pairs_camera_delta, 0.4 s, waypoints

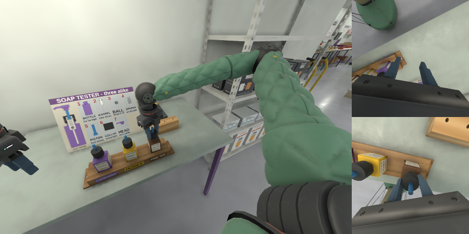R -112 81 573, -1 82 58, 62 -45 64, 39. L -456 153 351, 0 82 57, -98 -12 17, 51. Base. Camera 542, 0 -82 -58

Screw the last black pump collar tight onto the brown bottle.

R: position x=+1 y=+1 z=+1 rotation rx=-0.1 ry=+41.1 rz=+28.9 grip=-8 | L: position x=+0 y=+0 z=+0 | base forward=+0 left=+0 turn_left=+0.0
